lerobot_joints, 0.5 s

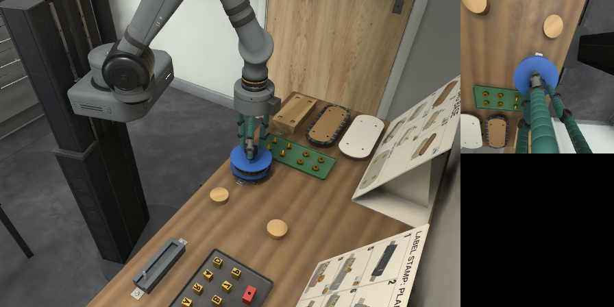R joints 44 -60 27 127 -9 30 62, 455 -33 100, 0 -1 -100, -80 -59 1, 45. Torso joints 811. Base. Camera 598 -765 746, -20 72 -67, 96 26 -1
{"j1.pos": 44.4, "j2.pos": -60.0, "j3.pos": 26.7, "j4.pos": 127.3, "j5.pos": -8.7, "j6.pos": 30.4, "j7.pos": 62.3, "grip.pos": 35, "t1.pos": 811.1, "forward.pos": 0.0, "left.pos": 0.0, "turn_left.pos": 0.0}

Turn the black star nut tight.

{"j1.pos": 48.7, "j2.pos": -65.5, "j3.pos": 27.9, "j4.pos": 124.3, "j5.pos": -9.2, "j6.pos": 32.2, "j7.pos": -0.5, "grip.pos": 35, "t1.pos": 810.5, "forward.pos": 0.0, "left.pos": -0.1, "turn_left.pos": 0.0}
